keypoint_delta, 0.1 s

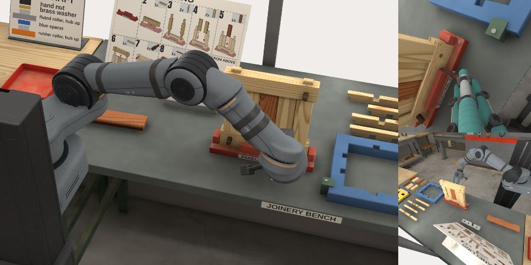R 251 1048 1122, 22 73 65, 81 24 -54, 16. Base. Camera 1914, 2 64 77, 100 -3 0

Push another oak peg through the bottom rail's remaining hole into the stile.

R516518515499493506489497510 B500500500
